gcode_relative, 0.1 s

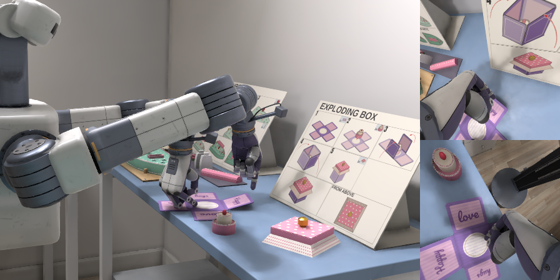R 486 51 12, 56 24 -79, -73 -30 -61, 0, tips 21 44 80, 18 44 123, 6 44 74, -10 40 66, -22 39 59. L 642 26 53, -19 -39 -90, -62 -67 42, 0, tips 21 -44 81, 17 -48 124, 6 -44 74, -10 -40 66, -22 -38 59. Base. Camera -92 -1220 434, 43 88 -18, 90 -43 4

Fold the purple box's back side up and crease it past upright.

T2 G91 G1 X-2.8 Y0.6 Z-6.2
